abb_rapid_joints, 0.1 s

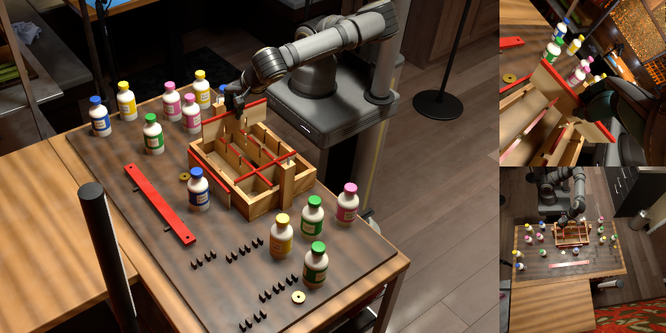R joints -95 56 -92 103 19 79 86, 406 101 171, 0 0 -100, 5 -100 0, 2, tips 13 32 105, 20 47 105, 6 46 106. Torso joints 523. Base. Camera 992 979 977, -43 -59 -68, -81 58 0
MoveAbsJ [-94.6,55.7,-91.7,103.2,19.1,79.3,85.6], vmax, fine, tool0;
g_MoveTo 2.4;
Set_thumb [13.0,31.9,104.8];
Set_index [20.4,47.5,105.3];
Set_middle [5.7,46.3,105.7];
Set_torso [523.2];
Set_base [0.0,0.0,0.0];

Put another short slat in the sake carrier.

MoveAbsJ [-93.8,56.8,-90.1,103.2,20.5,80.1,88.0], vmax, fine, tool0;
g_MoveTo 0.0;
Set_thumb [13.1,37.0,102.8];
Set_index [19.9,45.1,104.5];
Set_middle [4.8,41.5,103.7];
Set_base [0.0,0.1,0.0];
